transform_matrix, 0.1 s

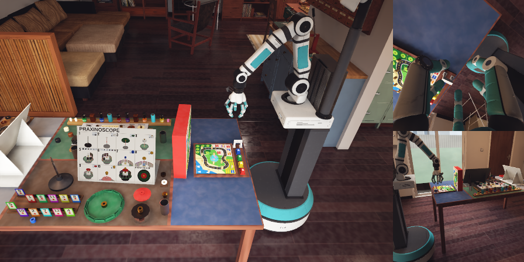R 420 38 969, 0 0 -100, -92 39 0, 65, tips 0 -41 146, 39 -13 146, 24 33 147, -24 33 147, -39 -12 146. Base. Camera 714 1437 1880, -3 -80 -60, -100 2 2
matrix: -0.391 -0.920 -0.003 0.420 -0.920 0.391 0.000 0.038 0.001 0.003 -1.000 0.969; gripper: 0.065; thumb: 0.000 -0.041 0.146; index: 0.039 -0.013 0.146; middle: 0.024 0.033 0.147; ring: -0.024 0.033 0.147; little: -0.039 -0.012 0.146
base: 0.000 0.000 0.000

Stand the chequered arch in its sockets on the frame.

done
